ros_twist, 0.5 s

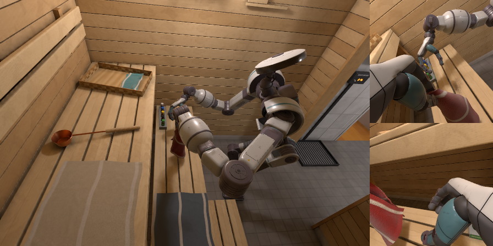R 668 -85 220, -21 68 -70, 96 29 0, 56, tips 21 20 153, 30 96 155, 6 96 155. L 633 126 343, 0 -1 -100, -25 97 -1, 0, tips 21 -47 154, 30 -66 156, 6 -64 153. Base. Camera 593 1005 1230, 1 -72 -69, -99 -11 11

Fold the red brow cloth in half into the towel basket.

right_twist: {linear: {x: 0.000, y: 0.000, z: 0.000}, angular: {x: 0.00, y: 0.00, z: 0.00}}
right_gripper: {position: 0.055}
right_thumb: {thumb_x: 0.000, thumb_y: 0.000, thumb_z: 0.000}
right_index: {index_x: 0.000, index_y: 0.000, index_z: 0.000}
right_middle: {middle_x: 0.000, middle_y: 0.000, middle_z: 0.000}
left_twist: {linear: {x: -0.001, y: 0.000, z: 0.002}, angular: {x: 0.01, y: 0.01, z: -0.21}}
left_gripper: {position: 0.000}
left_thumb: {thumb_x: 0.000, thumb_y: 0.000, thumb_z: 0.000}
left_index: {index_x: 0.000, index_y: 0.000, index_z: 0.000}
left_middle: {middle_x: 0.000, middle_y: 0.000, middle_z: 0.000}
cmd_vel: {linear: {x: 0.000, y: 0.000}, angular: {z: 0.000}}
